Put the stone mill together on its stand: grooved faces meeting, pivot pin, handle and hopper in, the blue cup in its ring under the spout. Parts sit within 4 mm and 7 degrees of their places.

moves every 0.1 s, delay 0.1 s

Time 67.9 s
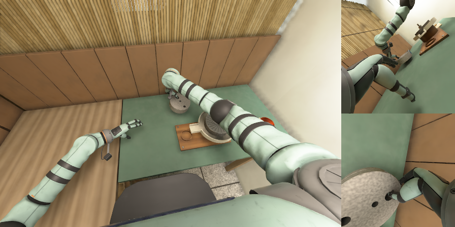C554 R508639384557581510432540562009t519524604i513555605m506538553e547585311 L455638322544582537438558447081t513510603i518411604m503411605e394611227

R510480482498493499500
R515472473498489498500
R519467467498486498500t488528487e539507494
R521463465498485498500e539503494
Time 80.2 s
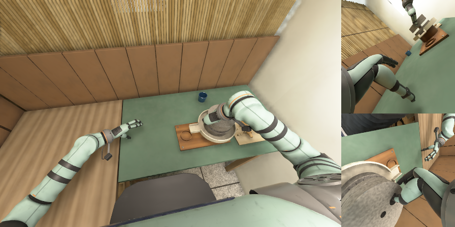C554 R546617326527580554409540488010t509522604i514554605m506538553e610598271 L455639323544582537438558447081t513510603i518411604m503411605e394612229

hold
R499498498
R499500498
R500502498
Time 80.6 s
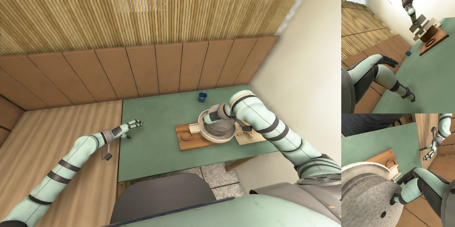C554 R546617326526581552408537489010t510522604i514554605m506538553e610598271 L455639323544582537438558447081t513510603i518411604m503411605e394612229

R500503499t503529488
R501504500501500500500
R501504500
R502505500500500500500t506527489
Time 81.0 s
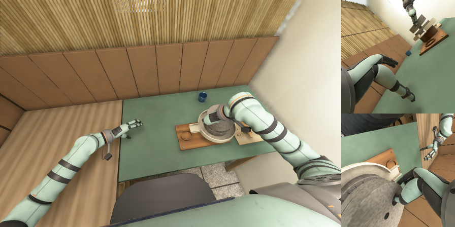C554 R546619327527581553408537489009t508523603i514553605m506538553e610599270 L455639324544582537438558447081t513510603i518411604m503411605e394612229

R501495500500500499500
hold
hold
hold
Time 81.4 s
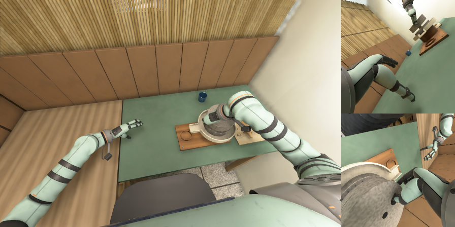C554 R546618327527581552408538489010t509523603i514553605m506538553e610598271 L455639323544582537438558447081t513510603i518411604m503411605e394612229

hold
hold
R501498499500500501500t505528489i504469483
R502497499500499502500
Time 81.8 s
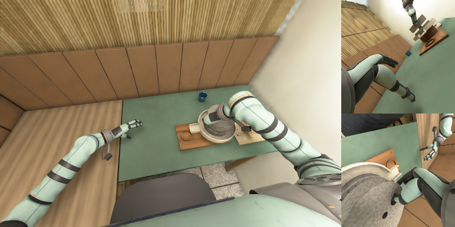C554 R546618327527581552408538489010t510523603i514553605m506538553e610598271 L455639323544582537438558447081t513510603i518411604m503411605e394612229

R502497498500497501500
R502497497499497502500
R502496496499497502500
R502496496500496502500
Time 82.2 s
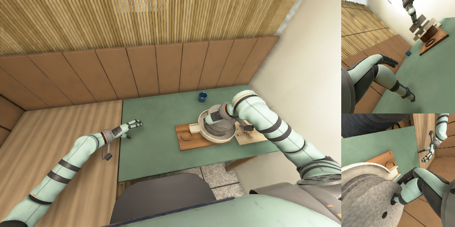C554 R546617326521583552407534485010t510523603i514553605m506538553e611598269 L455639323544582537438558447081t513510603i518411604m503411605e394612229

R501496496500497502500
R501496496499497502500t506528489i505469483
R501497497499497502500
R500498497
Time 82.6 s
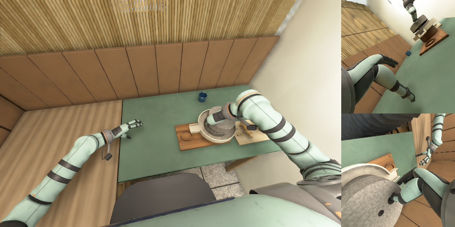C554 R546617325514585551407529479010t513522604i514553604m506538553e612598267 L455639323544582537438558447081t513510603i518411604m503411605e394612228

R500499497
R500500498
R501501498
R501501498t502529488i506470484
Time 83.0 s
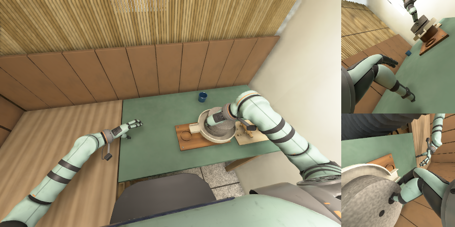C554 R547618325514585551407528478010t513523604i513553604m506538553e612598266 L455639323544582537438558447081t513510603i518411604m503411605e394612228

R501501498
R501502498
R501502498
R501502499
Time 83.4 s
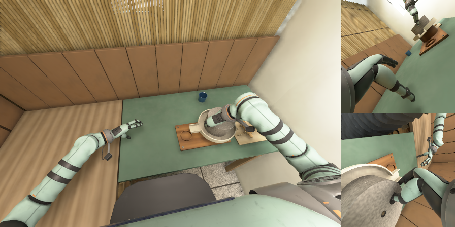C554 R547620325514585551407529478009t512523604i513553604m506538553e612600265 L455639323544582537438558447081t513510603i518411604m503411605e394612229

R500495498501500498500
hold
hold
hold
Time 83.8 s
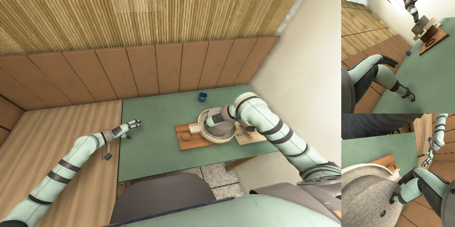C554 R546620325515584552407530478009t512523604i513553604m506538553e612599265 L455639323544582537438558447081t513510603i518411604m503411605e394612228

hold
hold
R500496499500503499500
R500496501500505499500
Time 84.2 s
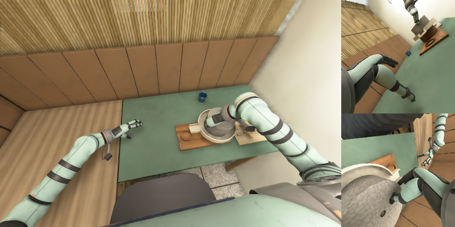C554 R547620325515584551407530478009t512523604i513553604m506538553e612599265 L455639323544582537438558447081t513510603i518411604m503411605e394612229

R499496502501507500500
R499496502501508500500
R499496502501508499500
R499496502501508499500
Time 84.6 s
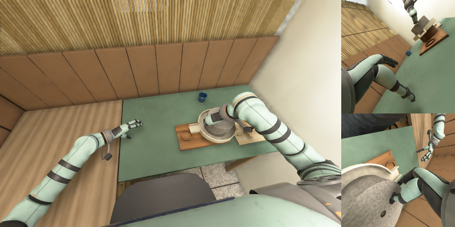C554 R546620326520585549405530488009t512523604i513553604m506538553e611599267 L455639323544582537438558447081t513510603i518411604m503411605e394612229

R499496501501507499500
R499496501501506499500e495508499
Re496506496
Re500502499
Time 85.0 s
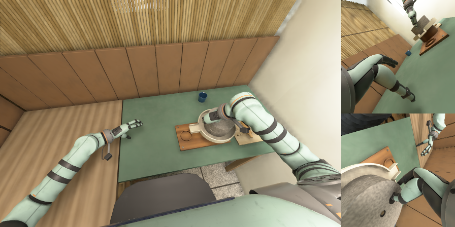C554 R546620328525584547405530497009t512523604i513553604m506538553e609601268 L455639323544582537438558447081t513510603i518411604m503411605e394612229

Re502499499
Re503499499
Re503499499
Re503499499
Re503499499
Re503499499
Re503499499
Re503499499
R499495498501500498500
Rt502528488
hold
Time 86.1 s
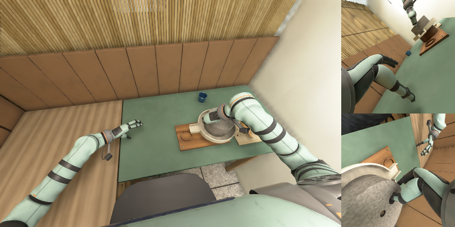C554 R546620328525584548405531497009t513523604i513553604m506538553e609601268 L455639323544582537438558447081t513510603i518411604m503411605e394612229

hold
R500499498500500501500t500525491i505473487
R500500498500501502500t500511497i502488496
R501499498500501501500t500499500i500501500
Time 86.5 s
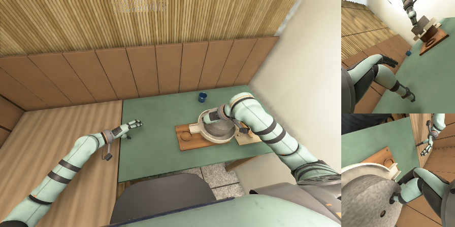C554 R546620328524585548404529496009t512523604i513553604m506538553e609602267 L455639323544582537438558447081t513510603i518411604m503411605e394612229

Rt501499500i500501500
Rt501498500i500501500
R500499499t501498500i500501500
Rt501496500i500504500
Rt501493500i500508500m500499504
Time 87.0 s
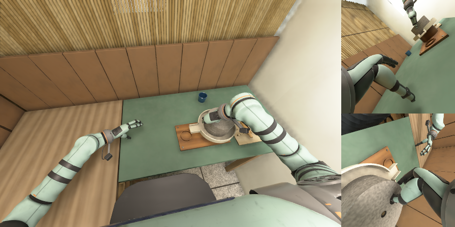C554 R546621328524585547404529497014t512520604i513556605m506538553e609602267 L455639323544582537438558447081t513510603i518411604m503411605e394612229

Rt501493500m500500505
Rt501494500m500500505
Rm500500505
Rm500500504
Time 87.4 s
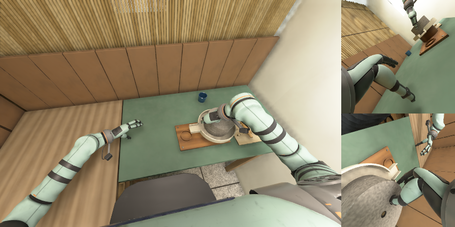C554 R546621328524585547404529497023t512515604i513563605m506537557e609602267 L455639323544582537438558447081t513510603i518411604m503411605e394612229

Rt501497501m500499504
Rt501498501
R501498499i500500501
R501496499
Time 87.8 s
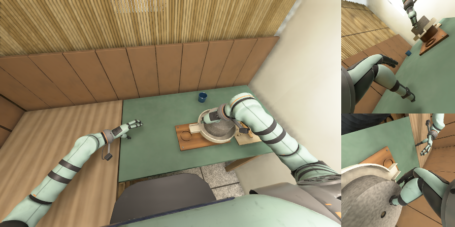C554 R546620328524585547404529497023t512514605i513564605m506536562e609602267 L455639323544582537438558447081t513510603i518411604m503411605e394612229

R501492499t502499500
R500487499
R500484499t501501500
R500485499t499501500
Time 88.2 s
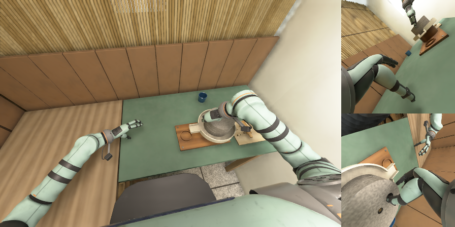C554 R546617328524585548404529497024t514513605i513564606m506536563e610600269 L455639323544582537438558447081t513510603i518411604m503411605e394612229

R500489499t499502500
R500493499
hold
hold
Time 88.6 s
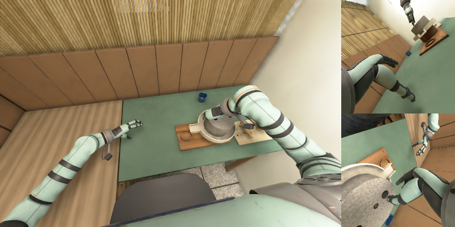C554 R546613328524585547404529497022t513515605i513564606m506536563e611597272 L455639323544582537438558447081t513510603i518411604m503411605e394612229

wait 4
R500499500
hold
hold
R500498499
Rt500498500i500503500m500500502
Rt500492501i501510501m499502514
Rt500483500i503518500m498518533
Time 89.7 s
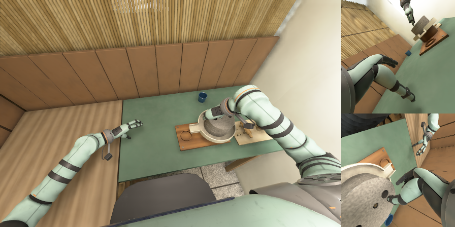C554 R546613328524585547404529497022t513515605i513564606m506536563e611597272 L455639323544582537438558447081t513510603i518411604m503411605e394612229

Rt500478499i504520499m498538539
Rt500482498i504515498m499546528
Ri503508498m500538511
Ri501503499m500522501
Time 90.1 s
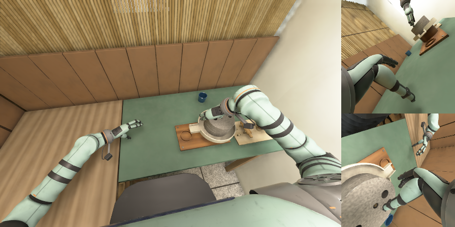C554 R546613328524585547404529497071t513493604i517586605m503568604e611597272 L455639323544582537438558447081t513510603i518411604m503411605e394612229

hold
Rt500501500i500499500m500500499
R502494499t500507501i500493500m500492499e500499502
R505489499498500500500t500512501i500489500m500489500e503493504
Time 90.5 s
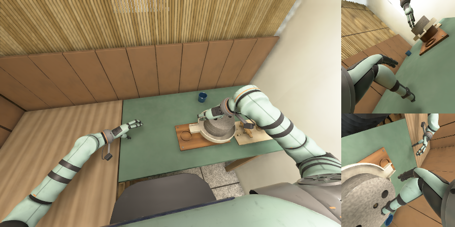C554 R546613328524585547404529497080t513490603i518586605m503589605e611597272 L455639323544582537438558447081t513510603i518411604m503411605e394612229

R514488501494500501500t500514500m500488500e510485503
R525488503491500502500t500512500i500491499m500488500e516479498
R535491504488499503500t500511500i500491500m500488500e518478493
R543496504485499504500t500509500m500497500e517479490
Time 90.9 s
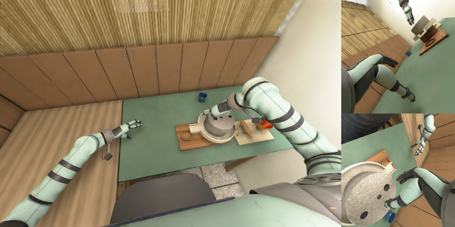C554 R553609329523589540404527494057t513505604i518574605m503575605e616591272 L455639323544582537438558447081t513510603i518411604m503411605e394612229

R546500505483500504500t500502500i500499500m500499500e514480492
R547501506483500504500t500502500i500499500m500499500e511480497
R546503506483499504500t500512498i500491499m500494499e509481500
R545507505483500504500t500501500i500498500m500497500e506483504
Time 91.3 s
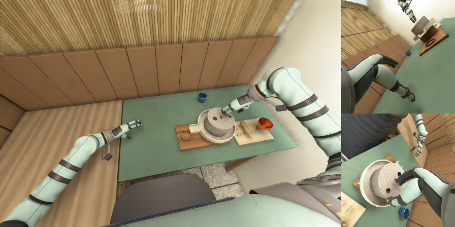C554 R572609331515597517402518487045t513511604i517569605m503570605e622582269 L455640324544582537438558447081t513510603i518411604m503411605e394612229

R543514505484500503500e502489507
R540523504486499503500
R537530504487499502500
R535535504487500502500
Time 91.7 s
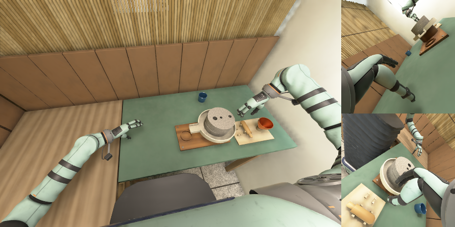C554 R591616332508599493402507483040t513513604i518566605m503567605e623577271 L455639323544582537438558447081t513510603i518411604m503411605e394612229

R528537502490500501500
R520537501493499500500
R511530500496499499500
R504521499498499499500
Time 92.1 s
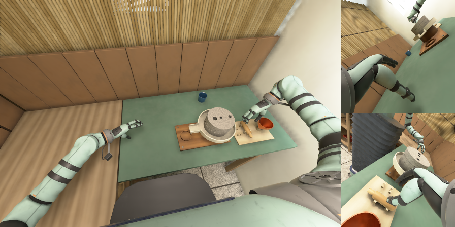C554 R604632333503597477402499483041t513512604i518567605m503567605e617581279 L455639323544582537438558447081t513510603i518411604m503411605e393612229

R500511499
hold
hold
hold
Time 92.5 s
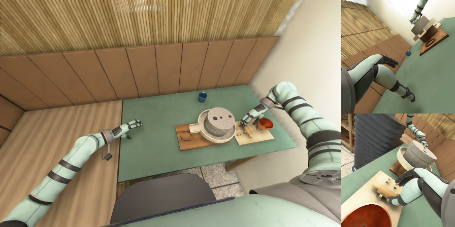C554 R606638334504597476402499482041t513512604i518567605m503567605e614584282 L455639323544582537438558447081t513510603i518411604m503411605e394612229

hold
R499502499
R499506499
R499510499500501499500
